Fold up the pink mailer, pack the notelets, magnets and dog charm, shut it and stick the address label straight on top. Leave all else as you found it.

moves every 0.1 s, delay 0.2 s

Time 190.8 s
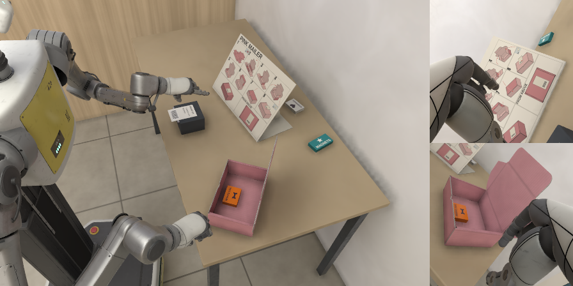C549 R488725356516598513577479561025t514522634i516580635m506546580r489544571e400710278 L479721501535582546408538501073t509510633i517389635m507453580r489457571e364718515

B502502496
B509509486
B519517471
B529525457
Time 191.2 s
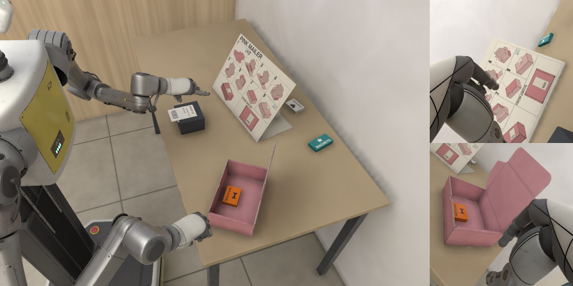C549 R488725355517598513577479560025t514522634i516580635m506546580r489544571e399710278 L480721500535581546408539502073t509510633i517389635m507453580r489457571e365718516

B537532446
B542537437
B546539432
B547540430
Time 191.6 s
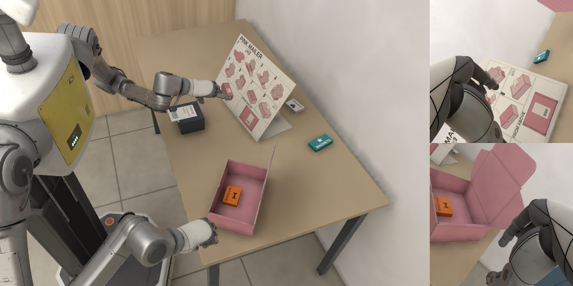C549 R494725351518598511585479549025t514522634i516580635m506546580r489544571e396710285 L506721496541581541409539515073t509510633i517389635m507453580r489457571e390718525

B545538433
B541535439
B534530448
B526523460
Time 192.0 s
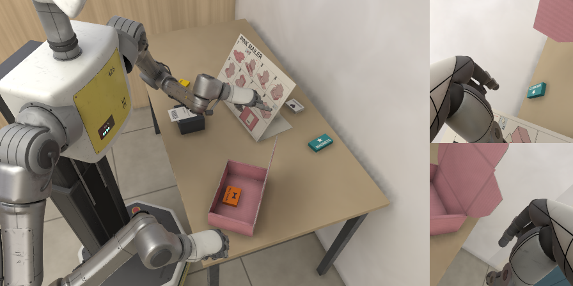C549 R502726341520598506594479528025t514522634i516580635m506546580r489544571e390710301 L547722480549582530415538535073t509510633i517389635m507453580r489457571e445718535

L496497499 B517515475
B507506489
hold
hold
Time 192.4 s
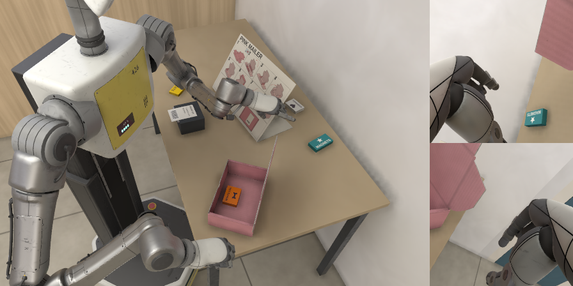C549 R504726337520598504596479520025t514522634i516580635m506546580r489544571e389710307 L561721471551582526418538542073t509510633i517389635m507453580r489457571e464718535

hold
hold
hold
hold
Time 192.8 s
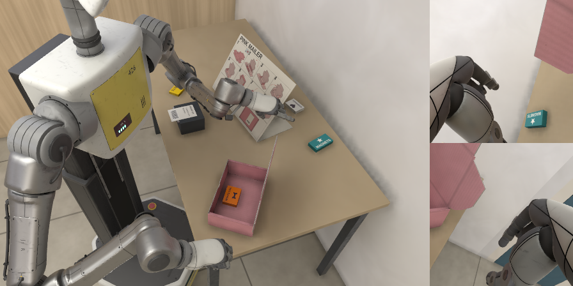C549 R503725337521598504596479520025t514522634i516580635m506546580r489544571e389710306 L559721471552581526418539542073t509510633i517389635m507453580r489457571e464718535

R498499500
hold
hold
L514503502497494503500
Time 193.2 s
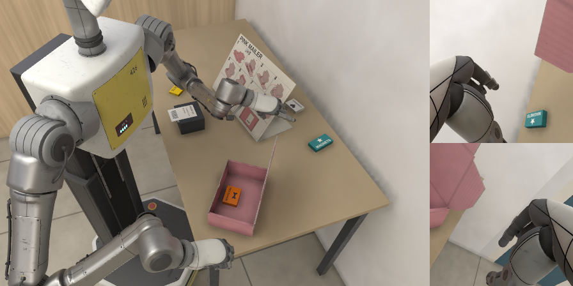C549 R503725337521598504596479520025t514522634i516580635m506546580r489544571e389710306 L560721471552581526418538542073t509510633i517389635m507453580r489457571e464718535

L530508504493487506500
L543512505490481508500
L550513506488477509500
L553514507487476510500e545507456
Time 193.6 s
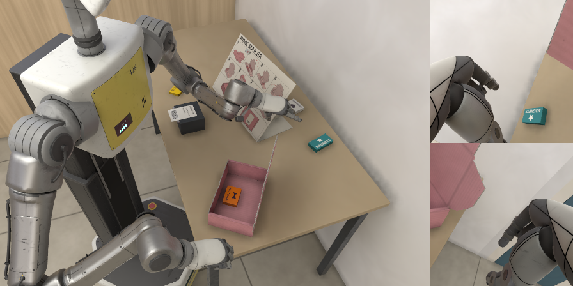C549 R503725337520598504596479520025t514522634i516580635m506546580r489544571e389710306 L568724472543586526411536529073t509510633i517389635m507453580r489457571e469720529

L553515508488476510500e547501457
L548521509491475510500e543498457
L543529509494475510500e540494458
L540536509496475510500e539490460
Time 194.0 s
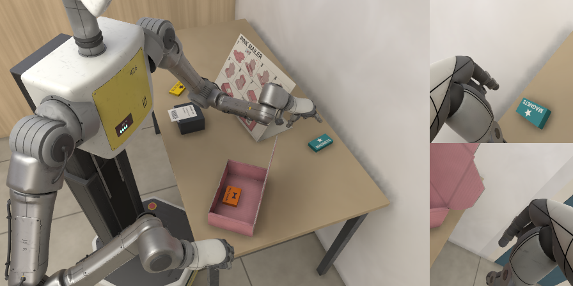C549 R503725337520598504596479520025t514522634i516580635m506546580r489544571e389710306 L590732475520596521403523489073t509510633i517389635m507453580r489457571e487724511

L537538509497476511500e539486462
L530534507498479509500e536484467
L523526506499484507500
L512514505500491504500
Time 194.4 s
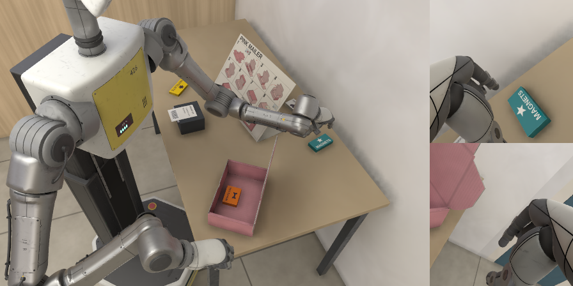C549 R503726337520598504596479520025t514522634i516580635m506546580r489544571e389710306 L606748478496598517411504454073t509510633i517389635m507453580r489457571e505720494

hold
L499499501
L499499500500500499500
hold
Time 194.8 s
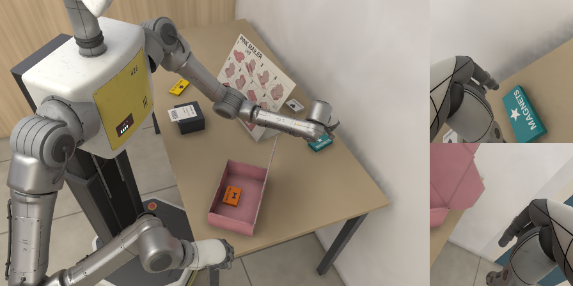C549 R503725337520598504596479520025t514522634i516580635m506546580r489544571e389710306 L611753479489598516417500444073t509510633i517389635m507453580r489457571e513715487

Lt499505498i509489496
hold
hold
hold
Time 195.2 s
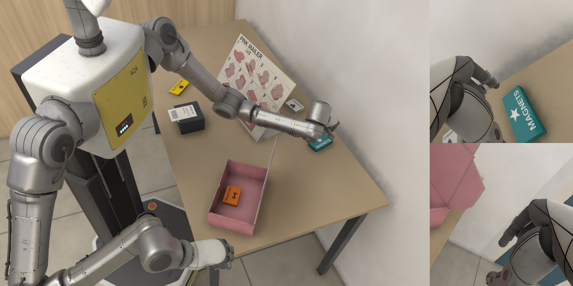C549 R503725337520598504596479520025t514522634i516580635m506546580r489544571e389710306 L611753479489598516417500444077t508512632i521385634m507453580r489457571e513715487

hold
L499499501
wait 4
L503506503
L507513505
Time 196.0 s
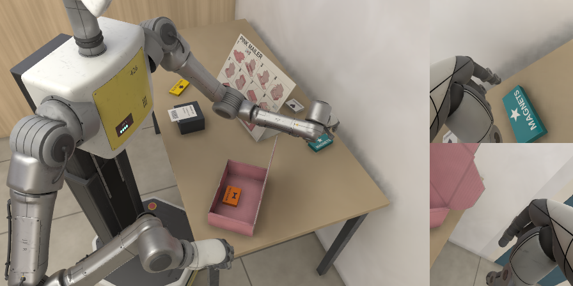C549 R503725337520598504596479520025t514522634i516580635m506546580r489544571e389710306 L611753479489598516417500444081t508515631i525382633m507453580r489457571e512715487

L509518506
L508521505
L504520503
L501517501
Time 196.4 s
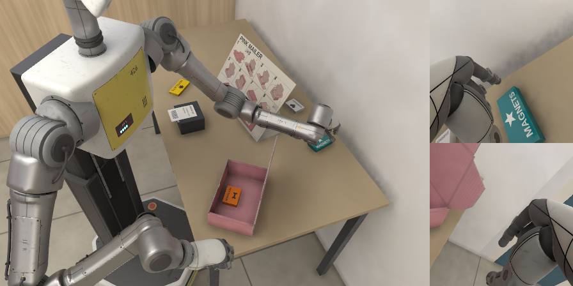C549 R503725337520598504596479520025t514522634i516580635m506546580r489544571e389710306 L614760481489598516417500444081t508515631i525382633m507453580r489457571e514714486

L499513501
L498510501
hold
L499501500
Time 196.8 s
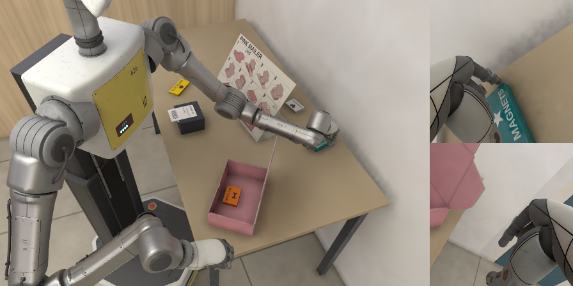C549 R503725337520598504596479520025t514522634i516580635m506546580r489544571e389710306 L615767482489598516417500444081t508515631i525382633m507453580r489457571e514714485

hold
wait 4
L500498501
hold
L499498500
